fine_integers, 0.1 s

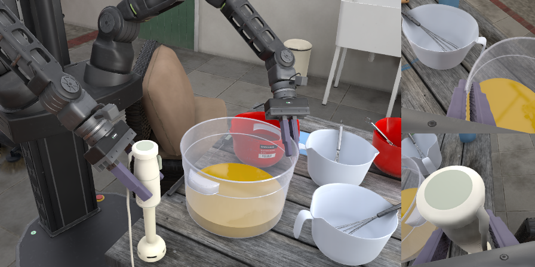R 621 -126 226, 61 34 -71, 48 -88 -1, 53. L 720 272 177, 57 -45 -68, -58 -81 5, 8. Camera 1151 -518 758, -60 61 -52, 70 71 2
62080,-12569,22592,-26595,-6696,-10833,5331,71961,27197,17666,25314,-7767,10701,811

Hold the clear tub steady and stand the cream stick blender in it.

62079,-12347,27808,-26579,-6722,-10970,4341,72019,27312,17652,25355,-7878,10799,0
